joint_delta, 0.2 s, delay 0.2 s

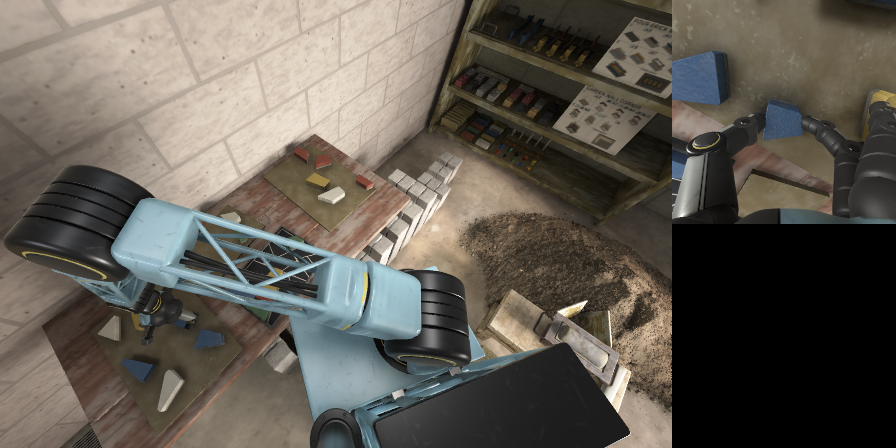R joints -63 61 -1 95 3 23 -5, 377 618 49, 1 3 -100, 41 91 3, 45, tips 0 -36 176, 30 114 166, 0 33 178, -30 115 164. Torso joints 748. Base. Camera 5 182 1024, 49 -17 -85, -32 -95 0

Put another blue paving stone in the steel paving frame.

R502470501516496515497485t500516496i500492505m500477493r500487509 B500500500
